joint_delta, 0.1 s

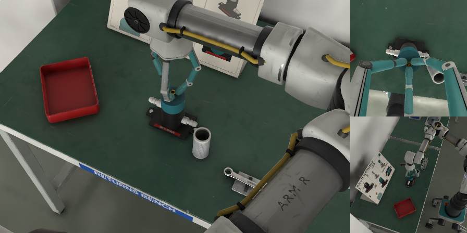R joints 106 25 -96 112 98 -85 -165, 532 6 125, 0 0 -100, -33 -94 0, 9, tips 0 -11 199, 9 7 199, -9 6 199. Torso joints 291. Base. Camera 39 -253 845, 50 26 -83, 45 -89 0

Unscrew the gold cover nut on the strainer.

R501500499499502501547501t500499501i501501500m499501500 B500500500
